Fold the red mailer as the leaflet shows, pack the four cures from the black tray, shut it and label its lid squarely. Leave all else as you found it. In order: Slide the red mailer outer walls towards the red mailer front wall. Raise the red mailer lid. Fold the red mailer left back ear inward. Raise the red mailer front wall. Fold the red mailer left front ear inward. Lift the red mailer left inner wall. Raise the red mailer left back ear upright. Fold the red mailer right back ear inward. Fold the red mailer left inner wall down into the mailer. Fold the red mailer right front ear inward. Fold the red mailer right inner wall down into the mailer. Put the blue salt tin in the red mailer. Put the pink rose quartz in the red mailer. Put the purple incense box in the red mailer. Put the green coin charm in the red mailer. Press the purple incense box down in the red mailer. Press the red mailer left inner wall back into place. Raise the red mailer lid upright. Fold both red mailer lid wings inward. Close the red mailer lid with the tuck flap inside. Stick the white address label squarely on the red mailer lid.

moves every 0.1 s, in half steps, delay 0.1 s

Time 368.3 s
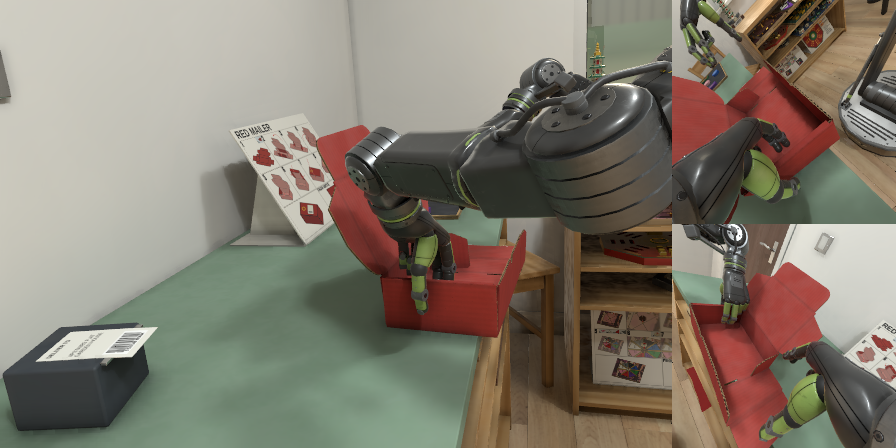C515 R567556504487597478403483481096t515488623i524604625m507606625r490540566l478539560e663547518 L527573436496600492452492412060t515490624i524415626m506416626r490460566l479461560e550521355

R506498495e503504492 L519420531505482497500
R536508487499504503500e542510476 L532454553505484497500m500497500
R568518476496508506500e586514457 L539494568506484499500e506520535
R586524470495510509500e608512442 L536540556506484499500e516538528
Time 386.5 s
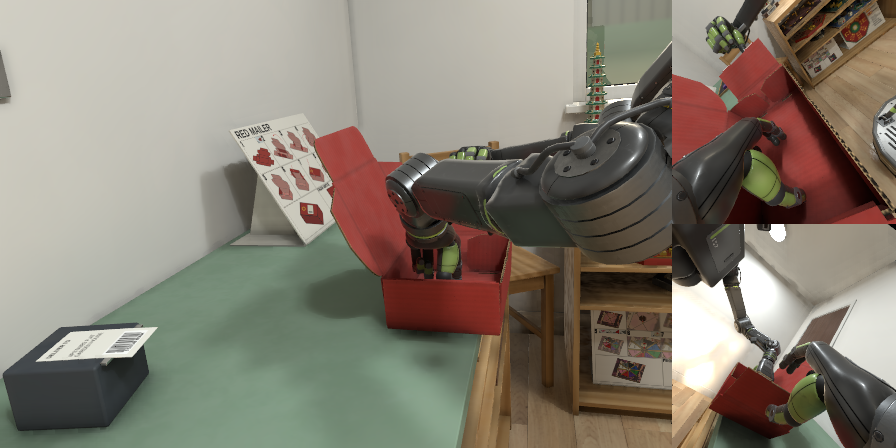C515 R564561515470556423480417447061t515509625i523584626m506584625r490540566l479539559e636539523 L535586453499600502470501404077t517500625i523406625m506409624r490459565l479461559e556531362

R519502553526502490500t500497500
R512500534517502494500m500503500
R505498511
hold
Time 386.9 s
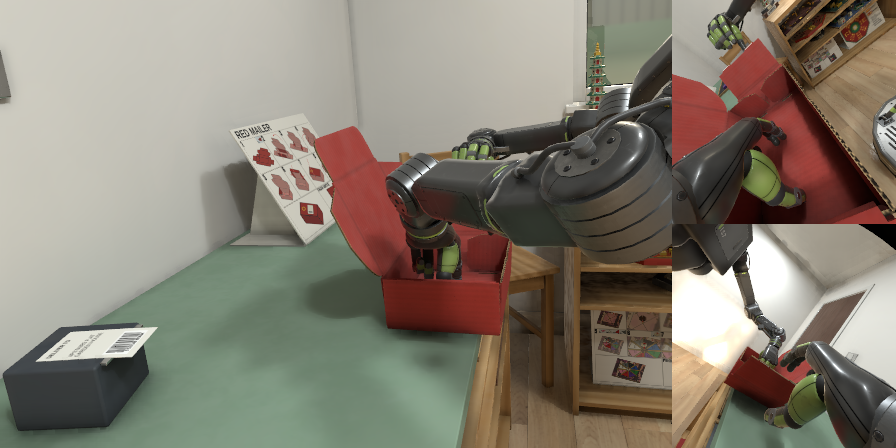C515 R566562523472567431476425438067t515506625i523587626m506587625r490540566l479539559e638536527 L535586453499600502470502404077t517500625i523406625m506409624r490459565l479461559e556531362

hold
hold
hold
hold
R499498498
hold
hold
hold
R499498498
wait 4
R497526493504498498500
R491552486507496497500
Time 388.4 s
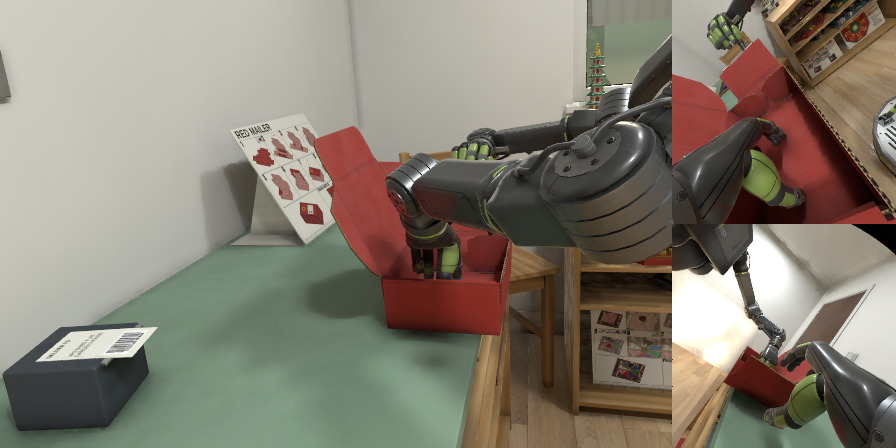C515 R566564523473567431476426437067t515506625i523587626m506587625r490540566l479539559e636535527 L535586453499600502470501404077t517500625i523406625m506409624r490459565l479461559e556531362

R487558473509496496500
R485546463508496498500
R482514449498496501500
R479482441485500505500
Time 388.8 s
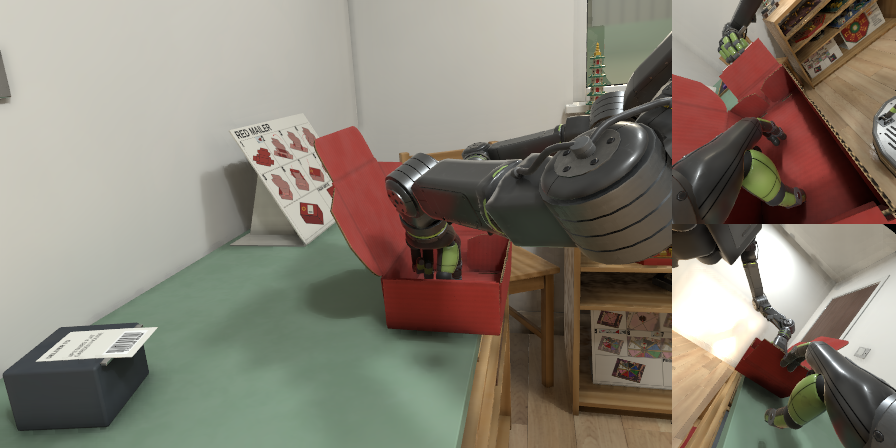C515 R563574517476570433477429434067t515506625i523587626m506587625r490540566l479539559e633538523 L535586453499600502470501404077t517500625i523406625m506409624r490459565l479461559e556531362

R478470435476500509500
R475476430470500512500
R474486426469500510500e489526463
R475496423473500508500
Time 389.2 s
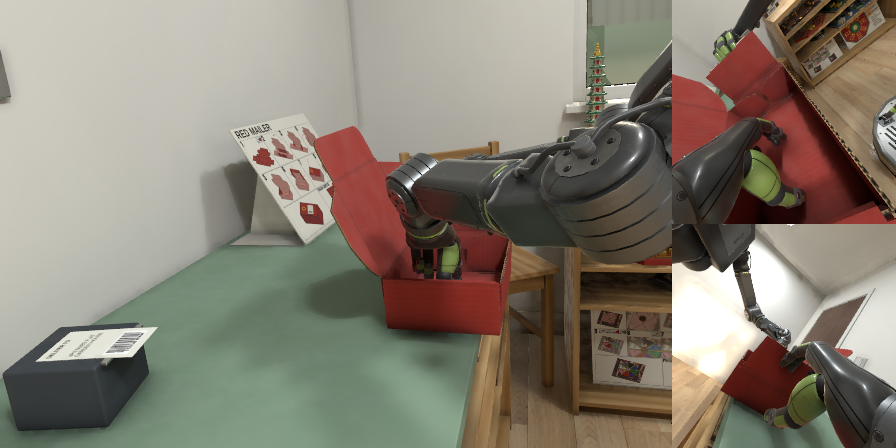C515 R558568503472555422482417448067t515506625i523587626m506587625r490540566l479539559e632544516 L535586453499600502470501404077t517500625i523406625m506409624r490459565l479461559e556531362

R476506425477500508500
R476512432481500507500i501501500
R485510459488500503500
R495504485
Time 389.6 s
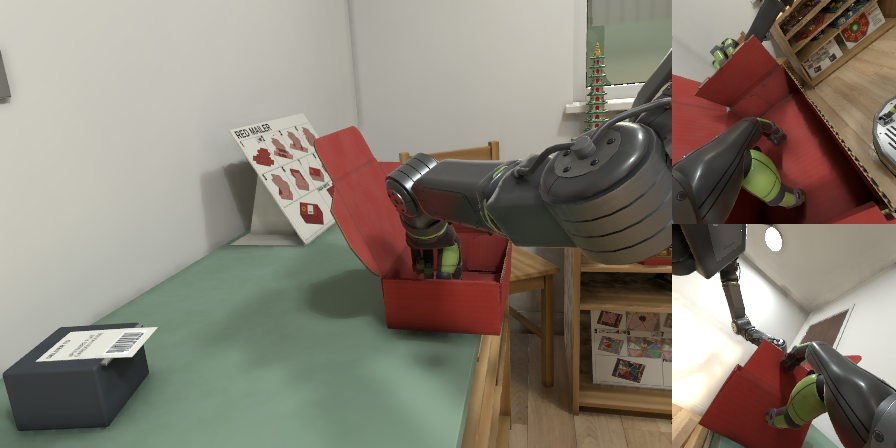C515 R553570487469540414487408463066t515506625i524588626m506587625r490540566l479539559e628548508 L535586453499600502470501404077t517500625i523406625m506409624r490459565l479461559e556531362

hold
Rm500501501
hold
hold
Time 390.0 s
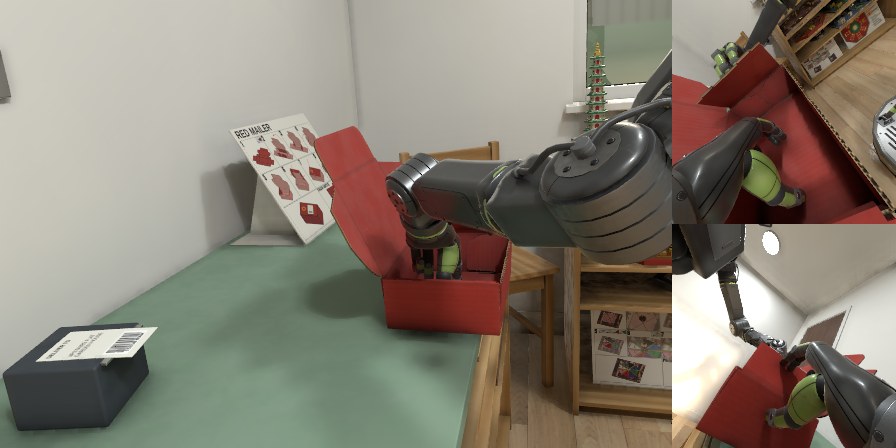C515 R553570487469539414487408463067t515506625i524588626m506587625r490540566l479539559e628548507 L535586453499600502470501404077t517500625i523406625m506409624r490459565l479461559e556531362

R497500495510500498500t500510500i500489500m500488500
R493500490517500494500i500488500
R495502489523502492500t500510500i500489500m500488500
R496502491525502492500t500509500m500494500
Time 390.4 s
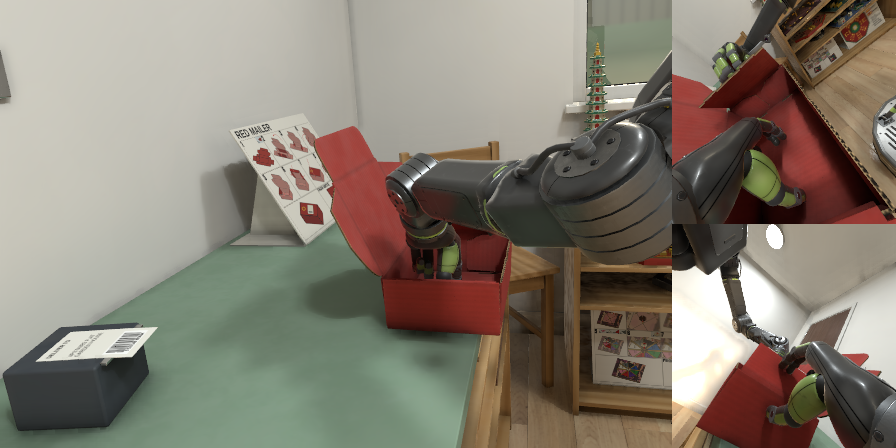C515 R552570487470547417484412455053t515511625i524577626m506579626r490540566l479539559e630549509 L535586453499600502470501404077t517500625i523406625m506409624r490459565l479461559e556531362

R498504490527500492500t500504499i499497499m500496499r500500499
R498504490526500490500t500505499i499497499m500495498r500501498l500500499
R498504490526500490500t500506499i499495499m500493498l500500498
R499504494527500492500r500501498
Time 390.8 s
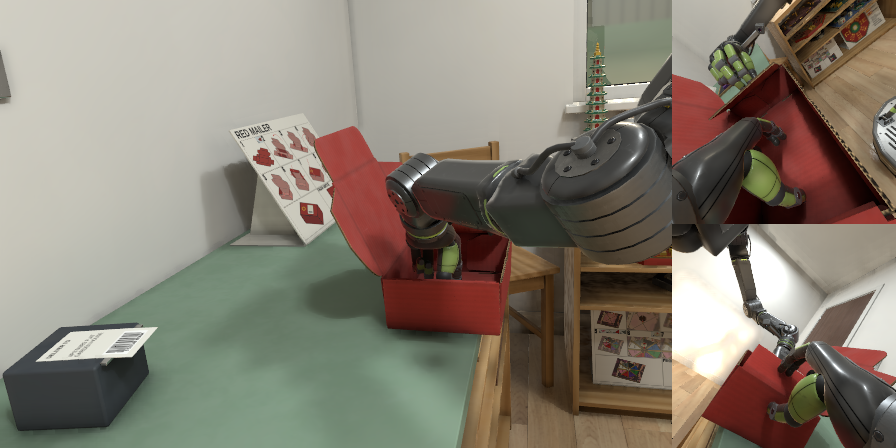C515 R551572486474564428478423440045t515515624i523574625m507576625r490540565l479539559e634548512 L535586453499600502470501404077t517500625i523406625m506409624r490459565l479461559e556531362

R499504494527500492500t500506500i500495500
R499504494524500491500m500496500r500500498
R500504496517500494500t500505500i500496500m500496500l500501499
Rt500504499
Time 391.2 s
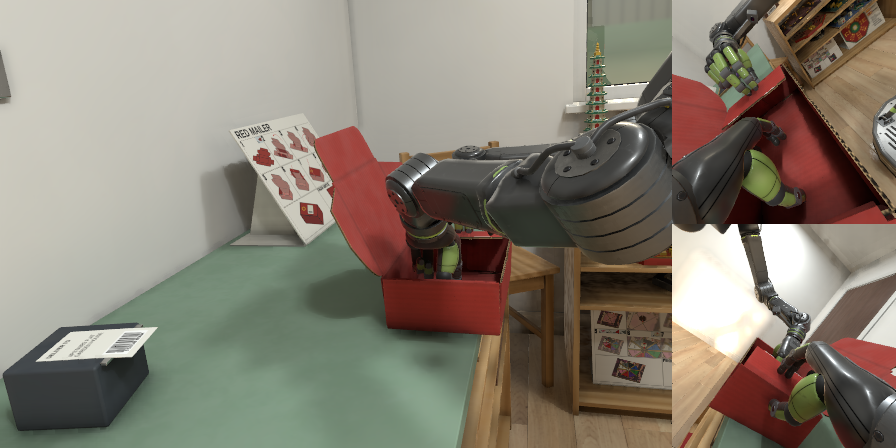C515 R551573485478578441474437427038t515519624i523571625m507572625r490541563l478539557e635547514 L535586453499600502470501404077t517500625i523406625m506409624r490459565l479461559e556531362

Rt500505499i500495499m500495499r499500499l501501499
R500500500t500505499i500495499r499500498l501500498
Rr500501497l500500498
Rt500503500i500497500m499497500
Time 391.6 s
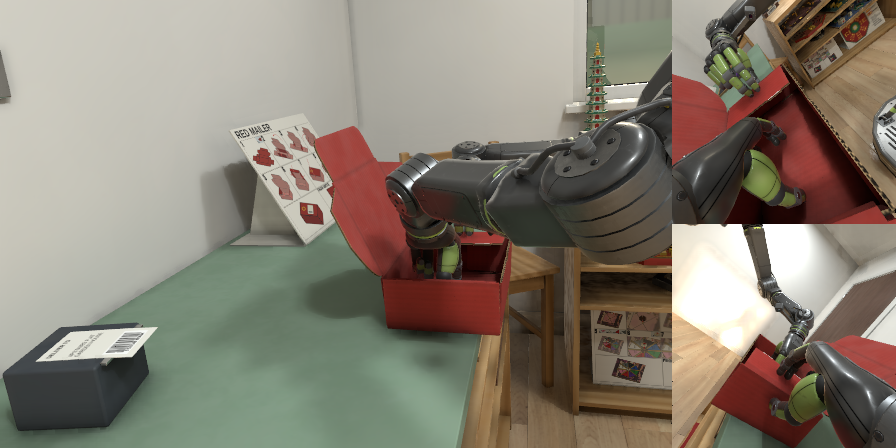C515 R551573485479579442474439426034t515521624i524568625m507570624r490541561l479540555e635547515 L535586453499600502470501404077t517500625i523406625m506409624r490459565l479461559e556531362

Rt500501500i500498500m499499500
R497500495505500497500t499500500i500499500r500500501
R494500492514500496500t500499500r500499502l501500501
R494500492521500492500r500499503l501500502
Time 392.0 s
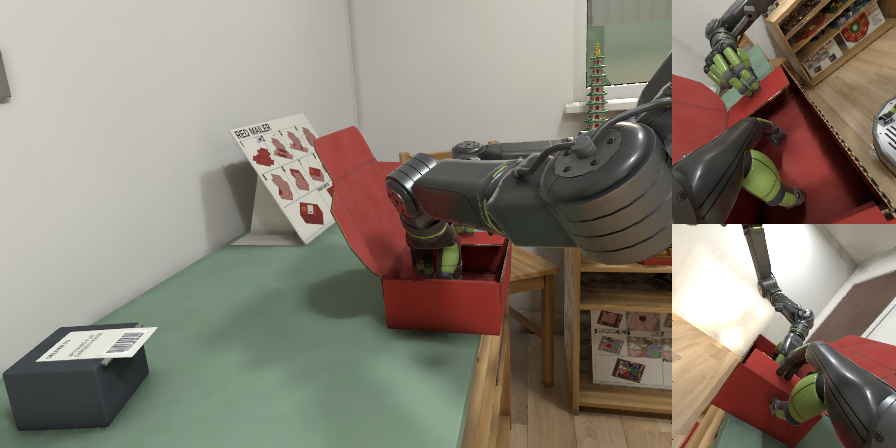C515 R551573485480581444473441424034t515520624i524567625m506569624r490542560l478540554e635546515 L535586453499600502470501404077t517500625i523406625m506409624r490459565l479461559e556531362

R495504489524500491500m500501501e499486516
R497510488529500491500t499500500r500500502l500500502
R498516490529500491500i500501500
R498524492521500492500r500500502
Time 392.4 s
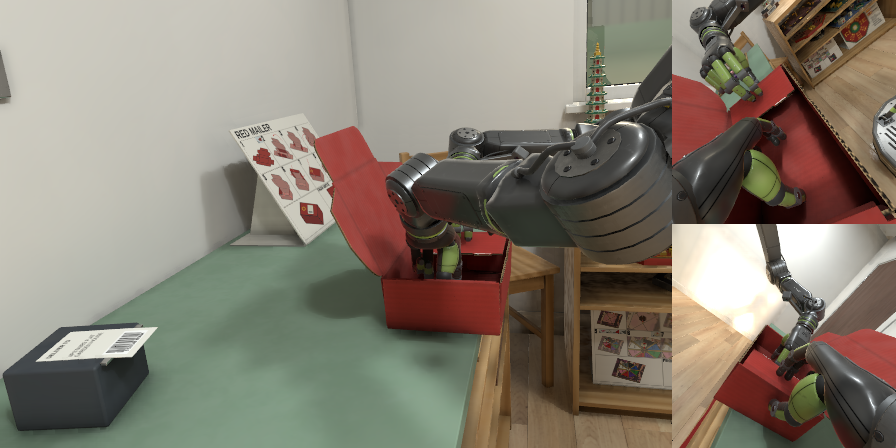C515 R550575484486591461470458414036t515518624i524567625m506570625r490541563l479540557e634543518 L535586453499600502470501404077t517500625i523406625m506409624r490459565l479461559e556531362

R499530494514500496500l500499501
R500524496508500498500t501500500
hold
hold
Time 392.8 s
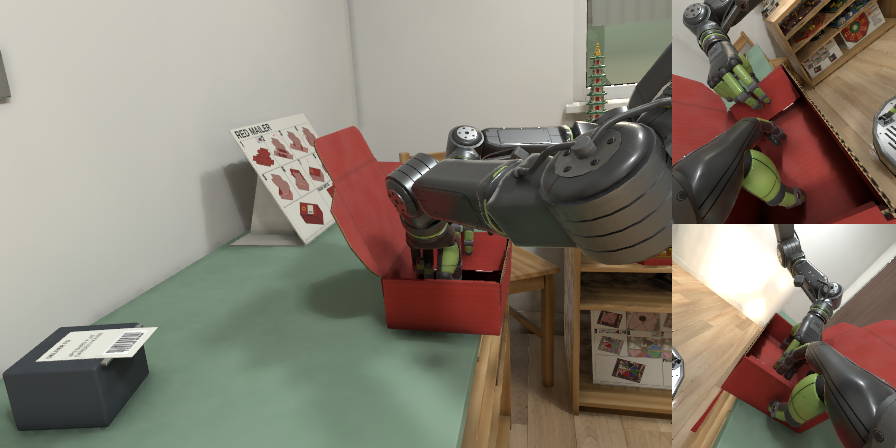C515 R550579484488594469469467411038t515518624i524570625m506570625r490541565l479539558e633543518 L535586453499600502470501404077t517500625i523406625m506409624r490459565l479461559e556531362

hold
R500504496514500493500t501508499i499495499m500497499
R499506494530500488500r500500499
R498508496538500486500m500497499l500501499
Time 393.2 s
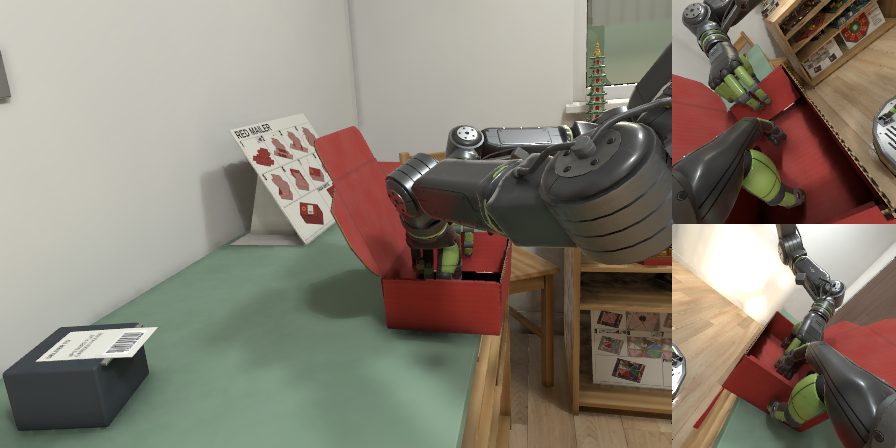C515 R550580483491597476468474409035t516519624i524568625m506569625r490541565l479539558e632542519 L535586453499600502470501404077t517500625i523406625m506409624r490459565l479461559e556531362

R498510496537500489500i500496500m500498500r500500498
R499512498534500488500t500506499i500496500m500497500
R503512501532500489500t500507499i500495499m500497499l501500499
R504512503527500492500t500508499i499495499m500496499r500500499
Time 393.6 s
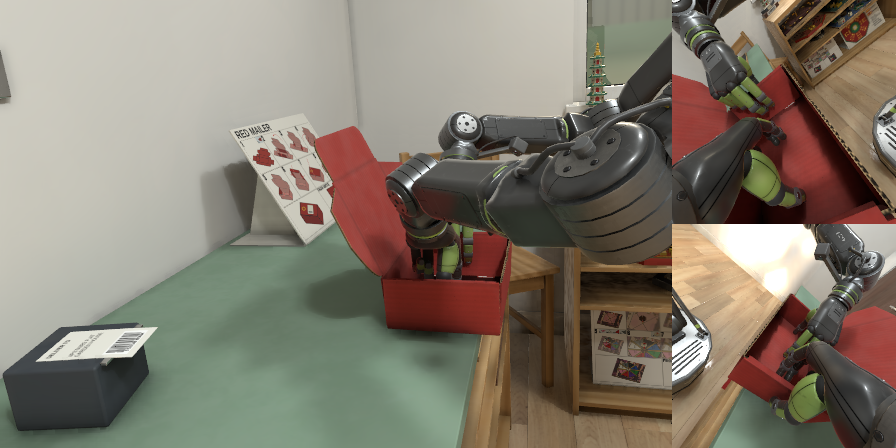C515 R550582484501600505467505406026t516524623i524564624m506565624r490541562l479540557e627539519 L535586453499600502470501404077t517499625i523406625m506409624r490459565l479461559e556531362

R504514505521500492500t500508499i499495499m500496499l500500498
R503514507516500492500t500508498i499495499m500496499r500500499
R504516509516500492500t500509498i500493499m500495499
R506518513515500495500t500510498
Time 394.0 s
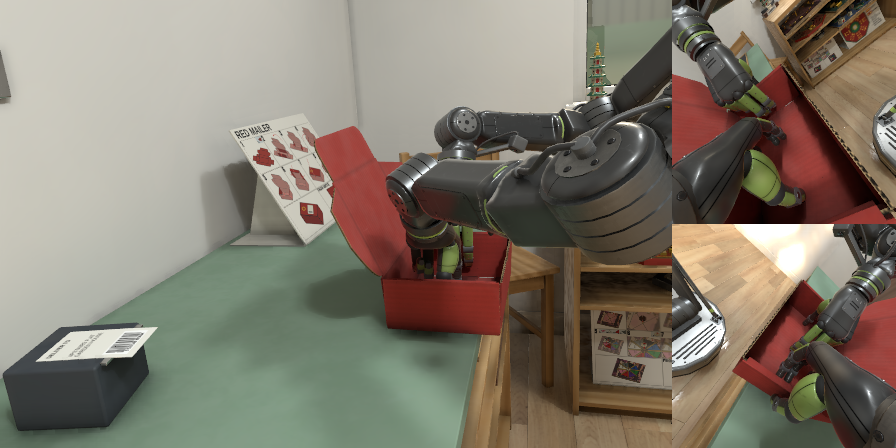C515 R550583484505598517467518407023t516526623i523563624m506564623r490541561l478540555e623538518 L535586453499600502471501404077t516499625i523405625m506408624r490459565l479461559e556531362

R508520516513500494500t500512498i499493499m500494499r499501499l501501499
R508530516t500514497
R508538516t501515496i499492498m500493498r500501499
hold
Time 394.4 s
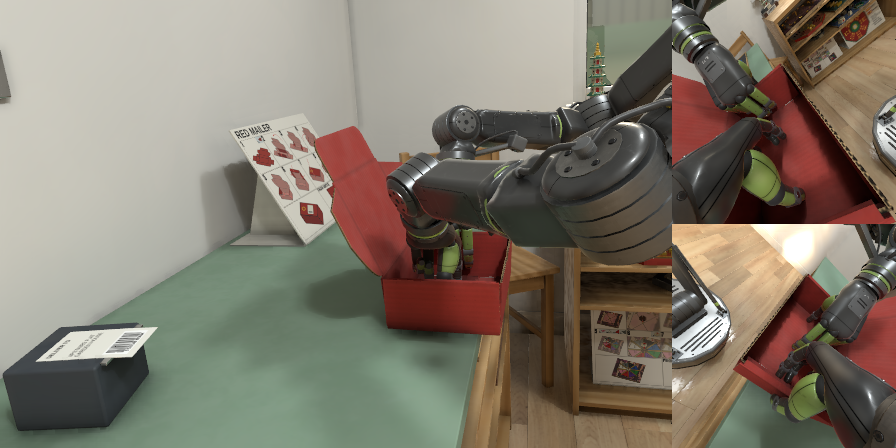C515 R550584484506598521468522408023t516526624i523563625m506564623r490542560l479541554e622538518 L535586453499600502471501404077t516498625i523405625m506407624r490459565l479461559e556531362

Rt501518495i499491498m500492499r500500499l500500499
R509518518
R509508518t501520494i498490497m499492498r500500498l500500499
R510506517t501521494m499490497l500500499
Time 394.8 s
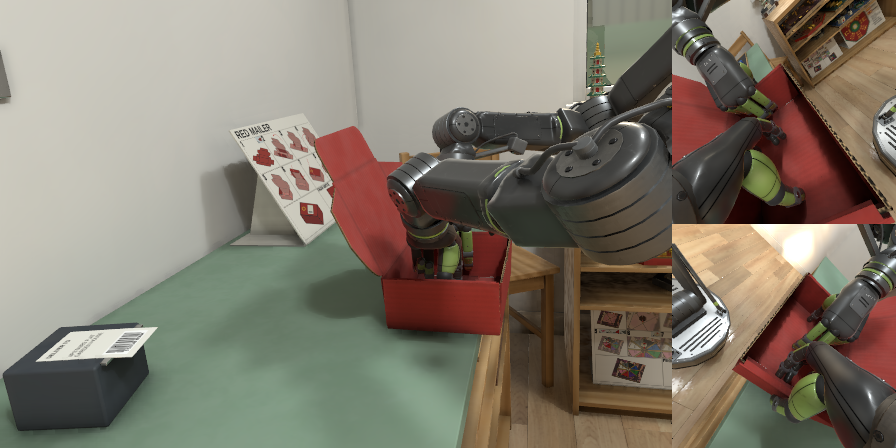C515 R550584484506598521468522408023t516526624i524563625m507565624r490542559l478541554e622537518 L535586453499600502470501404077t516498625i523405625m506407624r490459565l479461559e556531362

hold
Rt502521493i499487496m500488496r500501499
hold
Rt502521492i498486495m500487495l500501499
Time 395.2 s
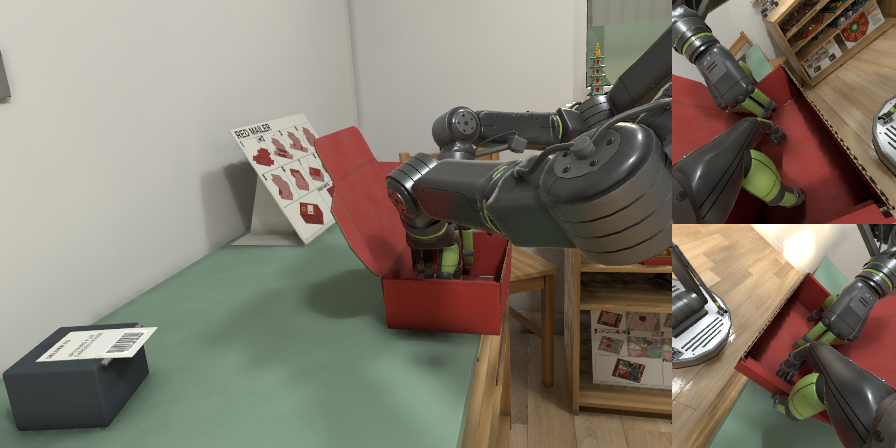C515 R550584485507597522468523408019t516530623i524563625m506564624r490542558l478541553e623537518 L535586453499600502470501405077t517499625i523405625m506408624r490459565l479461559e556531362

hold
Rt502520492i498487496m499488495r499500499
hold
hold
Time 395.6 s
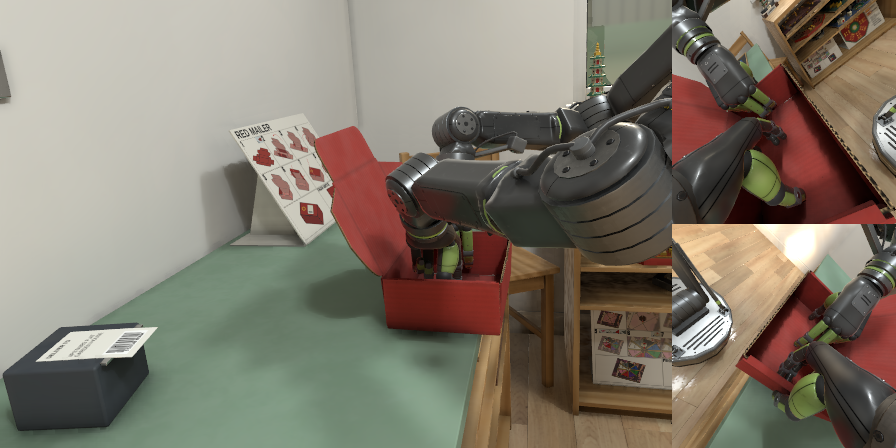C515 R551584486507597523468524408013t516532622i523560624m506561623r490544556l478542552e622537518 L535586453499600502470501405077t517499625i523405625m506408624r490459565l479461559e556531362

Rt502524491i498485495m499487495l500500499
hold
R503504507
Rt503525490m500490496
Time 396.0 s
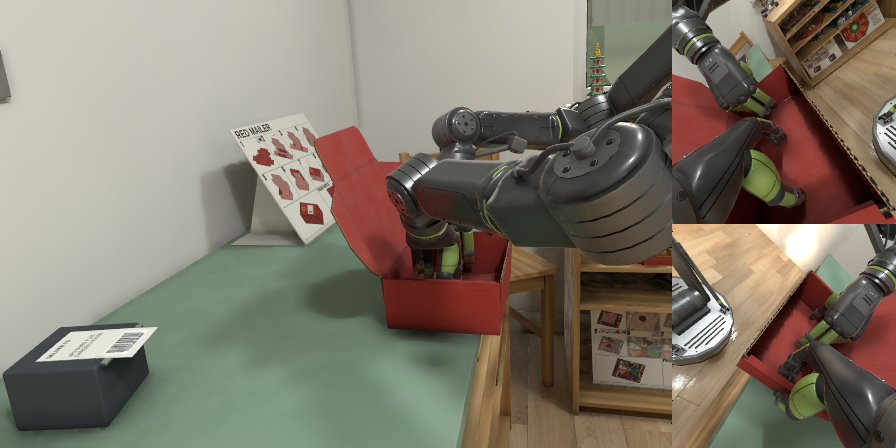C515 R551584486508597524469525408008t515533623i523556624m505556623r489544556l477542551e622537518 L535586453499600502470501405077t517499625i523405625m506408624r490459565l479461559e556531362

hold
hold
hold
R503500507492502502500t502521492i498491497m500493497l501500500
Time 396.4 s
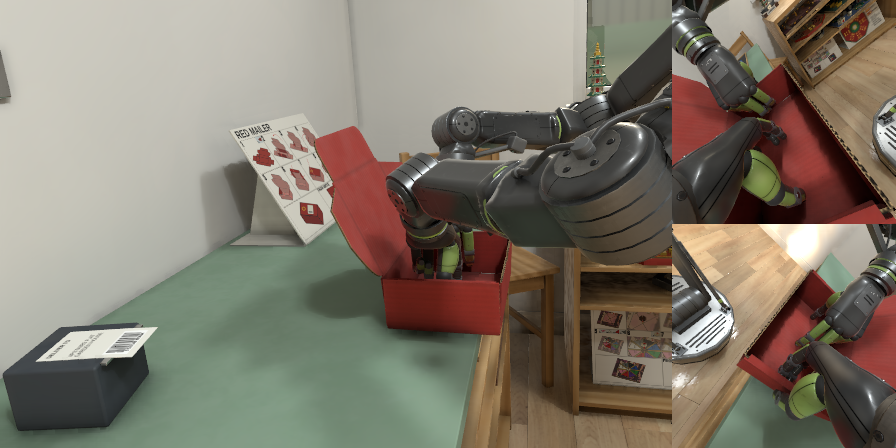C515 R551584486507597524469525408007t516533623i523555624m505555623r489544556l477542551e622537518 L535586453499600502470501405077t517499625i523405625m506408624r490459565l479461559e556531362

R504496509488502503500t502519493i499492497m500494497
R504492509485502505500t502518494i499493498m500495498
R504490509483502506500t502517494m500496498
R504488509483504506500t501518494i499494498m500498499
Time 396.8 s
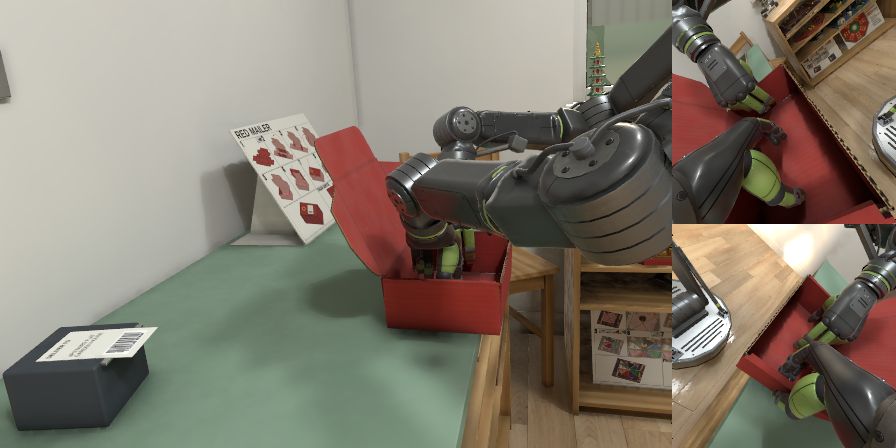C515 R551583486505598517469518407007t516532623i523554624m506553623r489544557l478542551e624538519 L535586453499600502470501405078t516499625i524405625m506407624r490459565l479461559e556531362

R502486510485504505500i499495498
Rt501520493i499491497m500495498
R502494504494502501500t500518494m500493498
hold
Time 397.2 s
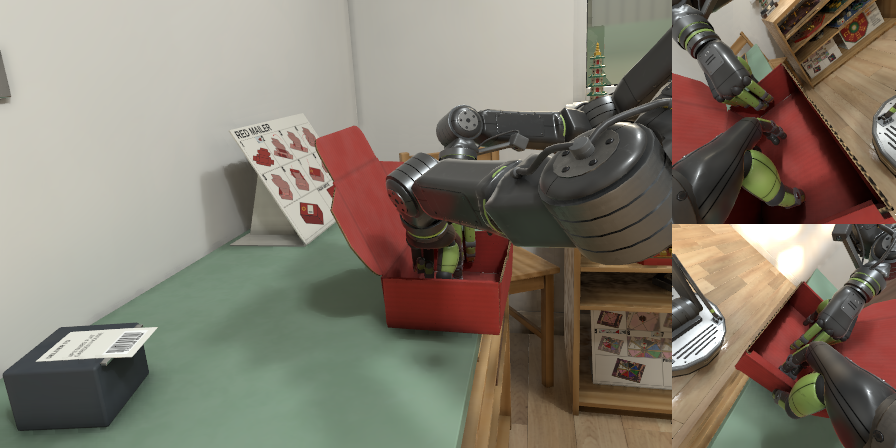C515 R551582486503599512468512406006t516534623i524555625m506555624r489544556l478542551e626538520 L535586453499600502470501405078t515499625i524405625m506407624r490459565l479461559e556531362

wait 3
Rt500514496i498493498m499496498
R502494504496502500500t500511497i498494498m499497499
R502492504492500502500t500509497i498495498m500498499
R502490504486500504500t500508497
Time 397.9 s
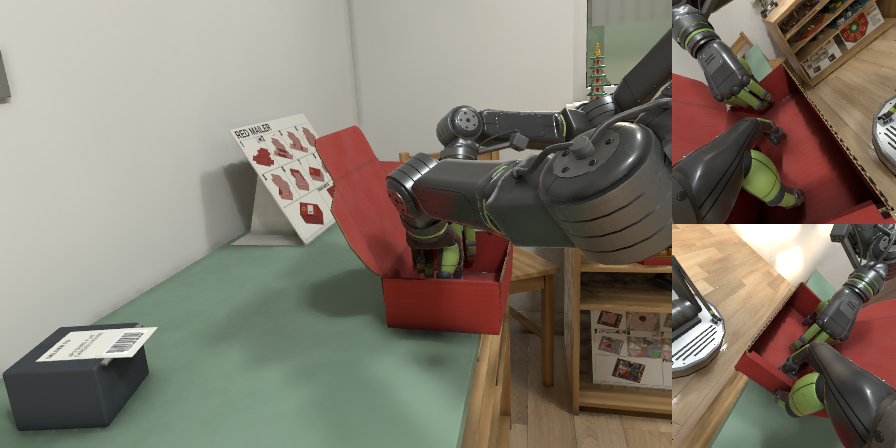C515 R551582486503599510467511406007t516534624i524555625m506555625r489544556l478542551e627538520 L535586453499600502470501405078t515499625i524405625m506407624r490459565l479461559e556531362

R504488503485502505500t500507498
R503488501485502505500i500496499m500498499
R504488498485500505500
R504486498486500504500t500506499
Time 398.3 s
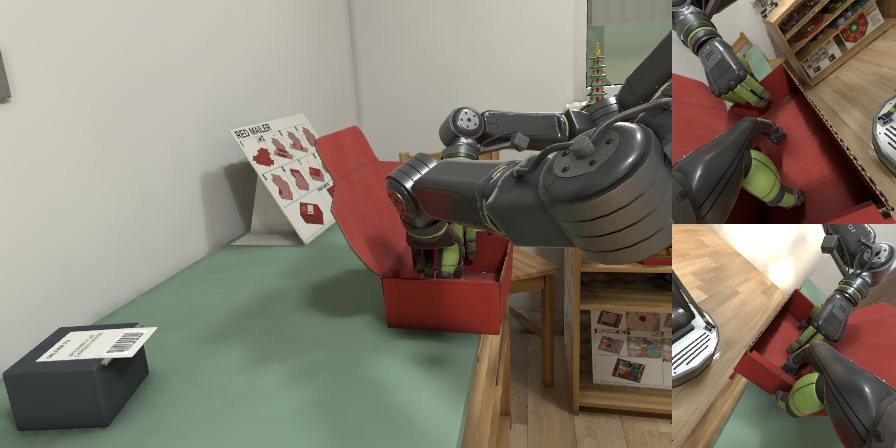C515 R552581486499600500466500406007t515533624i524555625m507555625r489543556l478542551e630539521 L535586453499600502470501405078t515500625i524405625m506407624r490459565l479461559e556531362

R502490499492500502500t501507498i499494498m499497499
hold
Rm500496499l500500501
hold
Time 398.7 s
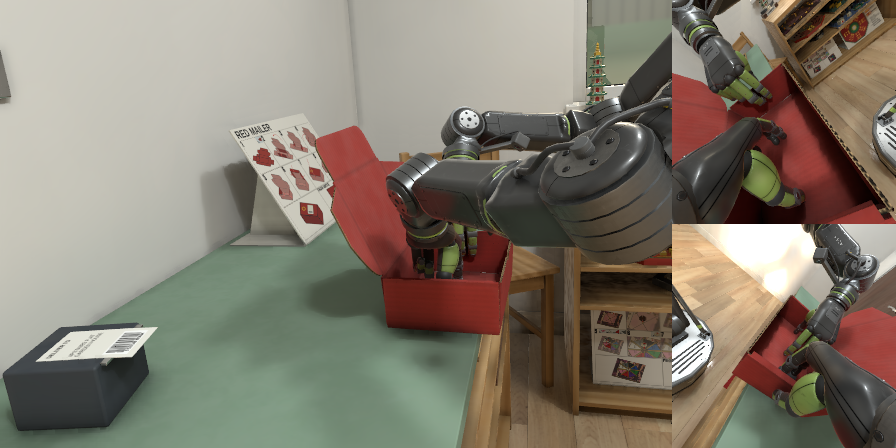C515 R552580486498600495467495406007t515533624i524554625m507554625r489543556l478542551e631539521 L535586453499600502470501405078t515500625i524405625m506407624r490459565l479461559e556531362

hold
hold
R501496497
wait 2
R502502499t502510497r500500501
R502508499t502512497i498494498m499496498
R502514499r500500499l501500500
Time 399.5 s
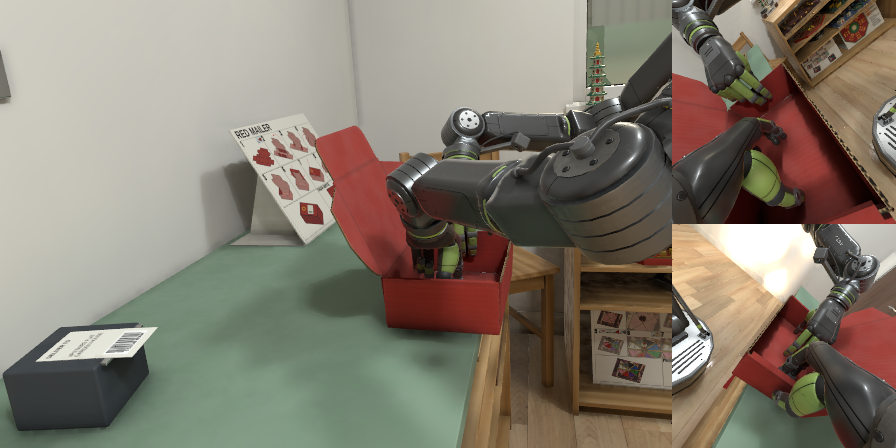C515 R552580486498600495467495406006t515533624i524554625m506554625r489543557l478542552e631539521 L535586453499600502470501405078t515500625i524405625m506407624r490459565l479461559e556531362

R502520499500500500500
R502524499i499494498
R502526499t502511497
R502532499
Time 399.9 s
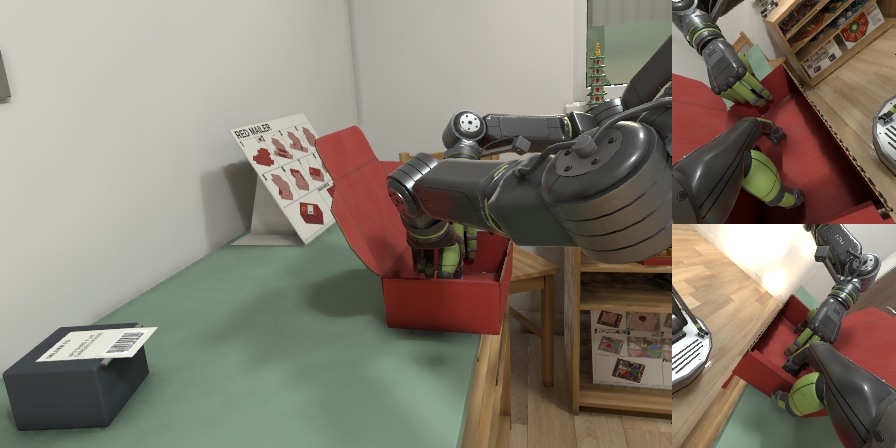C515 R552581486496600495467494406006t516533624i524553625m506553624r489543555l478542551e631540520 L536586453499600502470501405078t515499625i523405625m506407624r490459565l479461559e556531362

R503536501t500512496
Lt501500500
R505534502 Li500503500
Lr500500499
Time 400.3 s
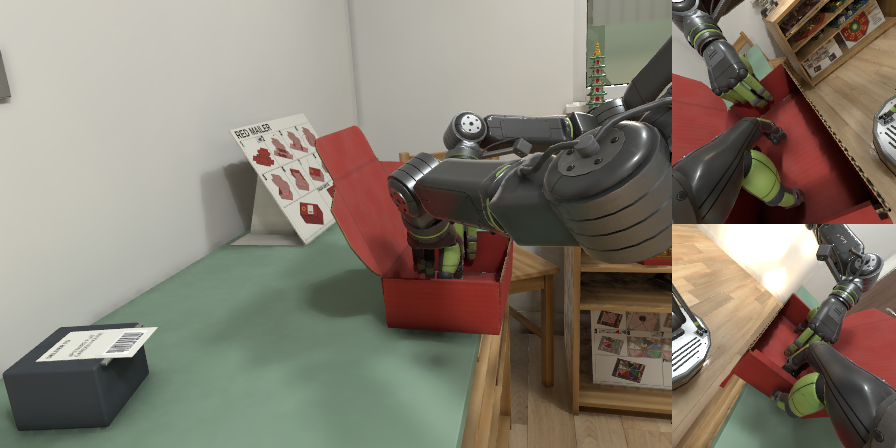C515 R551582486495600496467495406006t517531624i524552625m506552624r490543554l478542551e631540520 L536586453499600502470501405078t515499624i523405625m506407624r490459565l479461559e556531362

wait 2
R506524504t500521493i498492497m500494497r500500503
R506514504t502531487i497487494m499490494
R506506504501500493500t502532487m499489494 Lr500500501
R505498502i496486494r500500502
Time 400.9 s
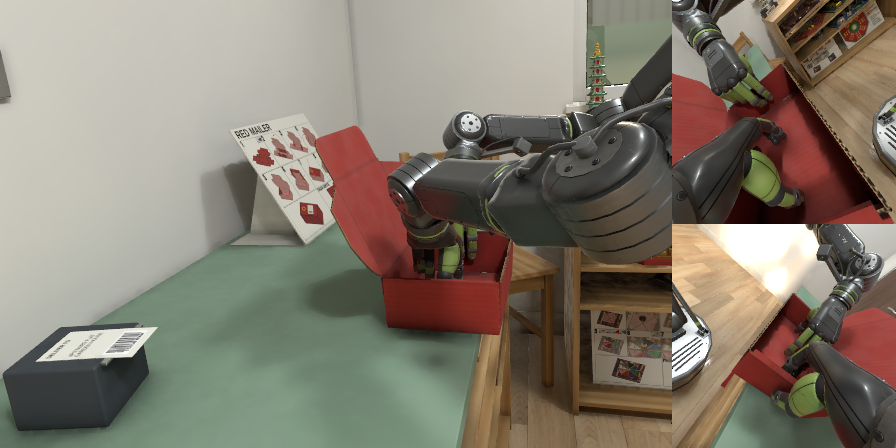C515 R552582486496600497467496406004t516533624i525552625m505551624r490543555l478542551e631540521 L536587453499600502470501405078t515499624i524405625m506407624r490459564l479461559e556531362

R504496503
Ri494485493m500488493r500500501
Lt499500500
hold
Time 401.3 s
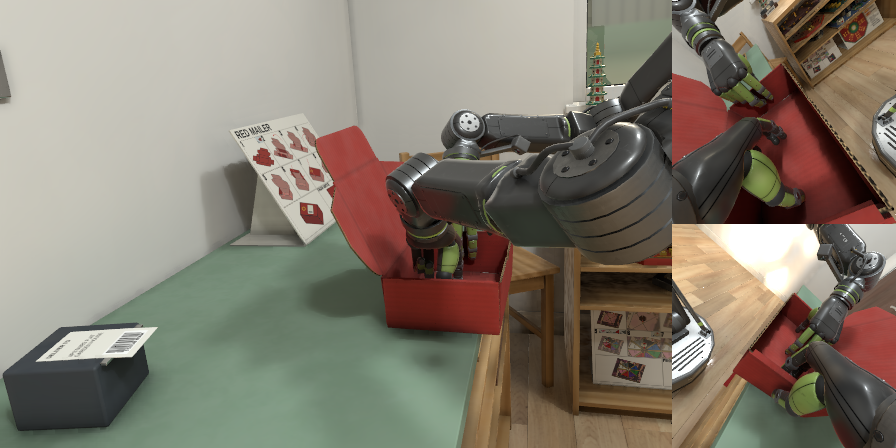C515 R552581486498600497467496406004t515534624i522553625m502552624r490544555l478542551e631540521 L536587453499600502470501405078t515500624i524405625m506407624r490459565l479461559e556531362

hold
Li500502501
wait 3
R501504502
R502512504
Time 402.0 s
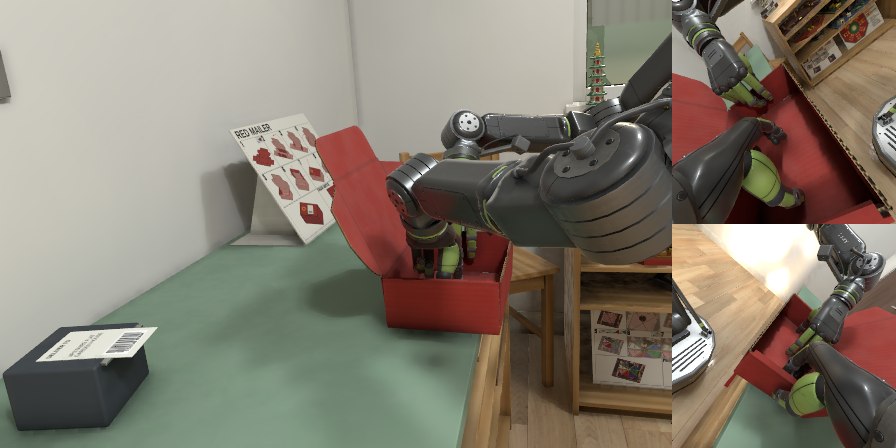C515 R552581486498600497468496405004t515534624i522553625m502552624r490544555l478542551e630540521 L535586453499600502470501405078t515499624i524405625m506407624r490459565l479461559e556531362

R502520504
R502528504
R503534505
R504540505
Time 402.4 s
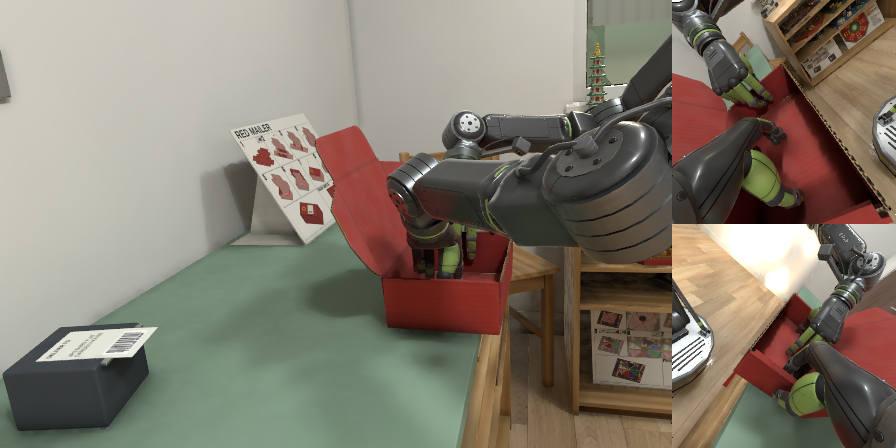C515 R552582486496600497468496405004t515533624i522552625m502552624r490544555l478542551e630540520 L536586453499600502470501405078t515499624i523405625m506407624r490459565l479461559e556531362

R505542506
hold
R505540506
hold
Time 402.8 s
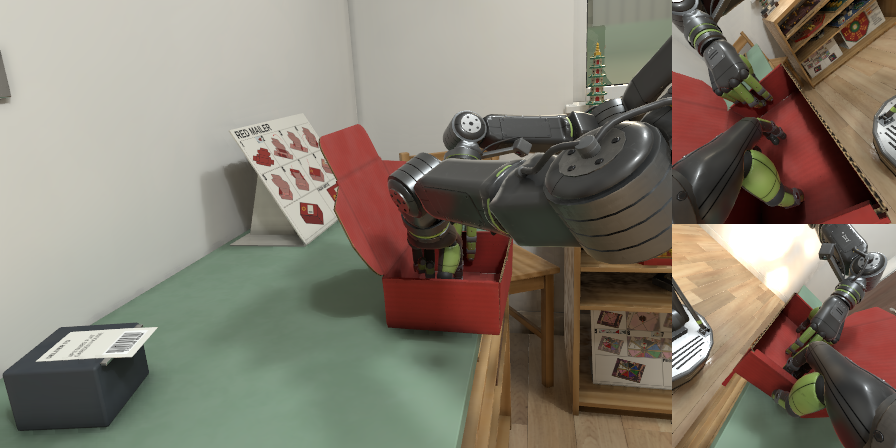C515 R552582486496600498468496405004t516533624i522552625m502551623r490544555l478542551e630540520 L536586453499600502470501404078t514499624i523405625m505406624r490459565l479461559e556531362

hold
Rt502525490i499489495m503492496l500500499
Rt501520493i500491496m503494497
Rt501517494i499493497m502496498
Rt500514496i499495498m500497499
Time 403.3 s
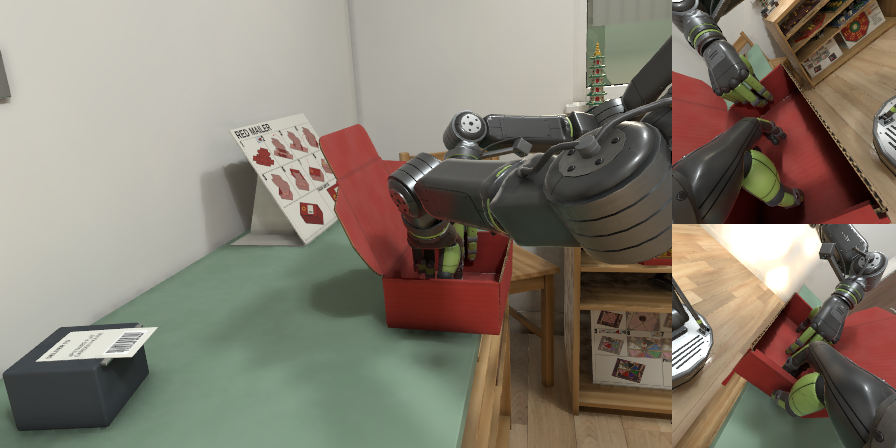C515 R551582486495600498468496405005t516532624i523552625m506551624r490543554l478542551e631540520 L536586453499600502470501404078t514499624i523405625m505406624r490459565l479461559e556531362

Rt500513496m500498499
Rt500512497i499496499
Rt500511497
Ri499497499m500499500
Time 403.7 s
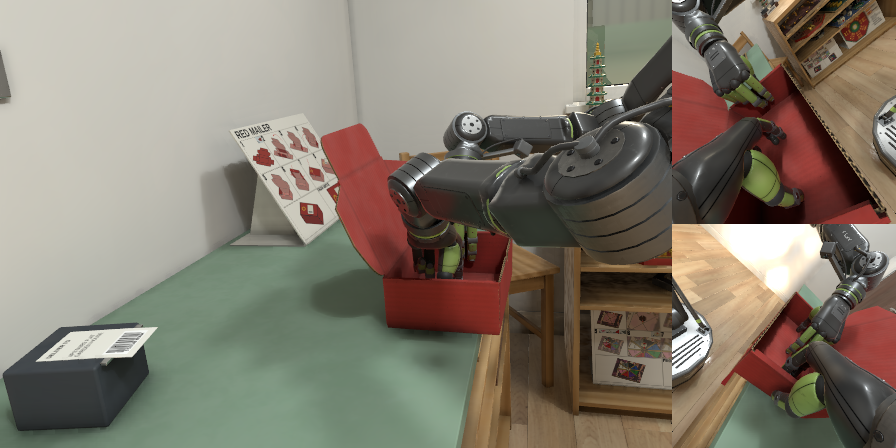C515 R551582486495600498468496405006t516531624i523552625m506551623r490543554l478542550e631540520 L536586453499600502470501404078t514499624i523405625m505406624r490459565l479461559e556531362

Rt500510498
hold
Rl501500501
hold
R506534508t500513496i499496498m500498499r500499503
R507526506t501522492i498492496m500494496r500499504l501499502
R506516504t503532486i497487494m499489494l501499501 L503518492
R505506502t503532486r500500503 L503486492
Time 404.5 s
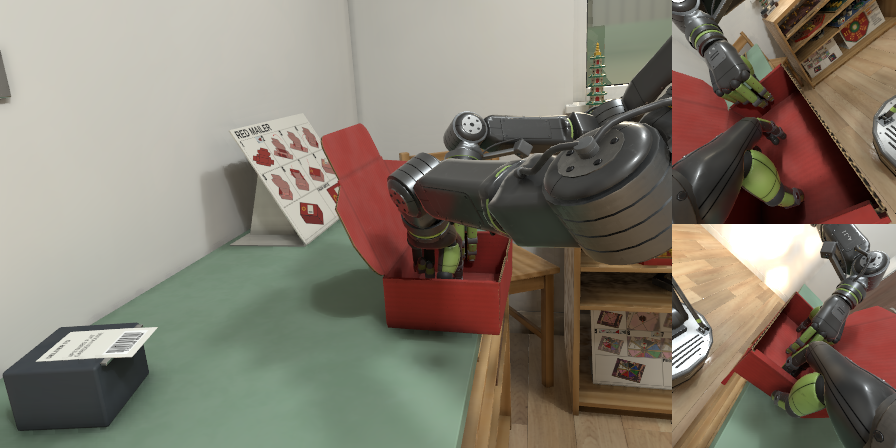C515 R551582486495600498468497405004t516532624i524551625m505551624r490543554l478541552e631540520 L536586453499600502470501405078t514499624i523405625m506406624r490459565l479461559e556531362

R507498501i496486494m500489494r500500502l500501499 L501450493
R506496499 L499416498r500500501l500500501
L501404497
L503404496
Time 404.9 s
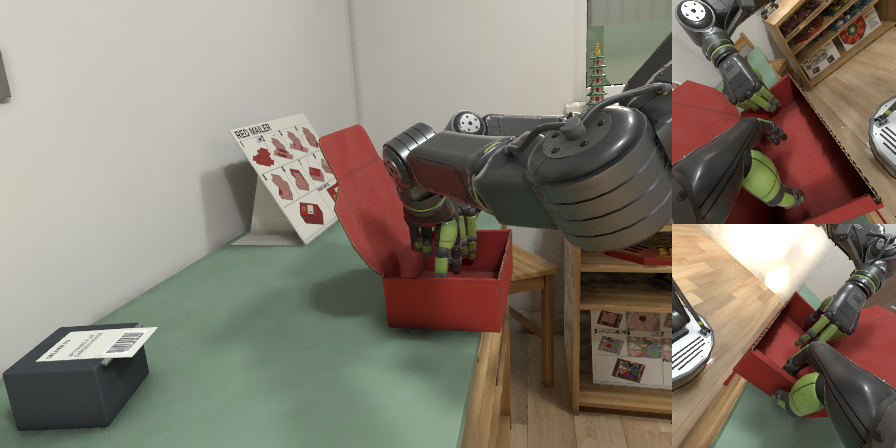C515 R552582486497600497467496406004t516533624i523552625m509551624r490543555l478542551e631540521 L535572452499600499470499405077t514499624i524407626m507407625r490459566l479461559e552526360

R502500504 L501410493500498500500
R492500530 L494432465502490499500
R484500559 L487452435504484498500
R479500572499500498500 L481462418504482498500
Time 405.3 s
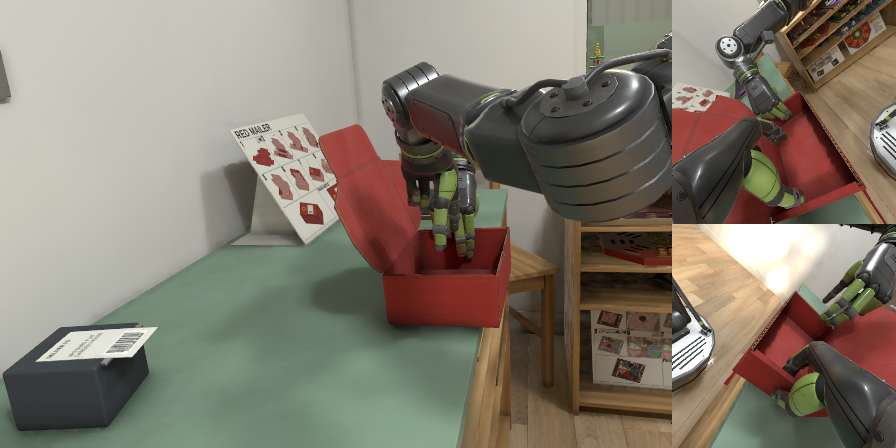C515 R550582494498600497467496406004t516533624i523552625m508551624r490543555l478542551e630538522 L534556443499600501477501403077t514499624i524407626m507407625r490459566l479461560e550520352

R479500572499498498500 L483464417504482498500
R480500574 L486466416504482498500
R480500574 L487466417504484498500
R480500574502498499500m497488493r500500501 L487466417504486498500
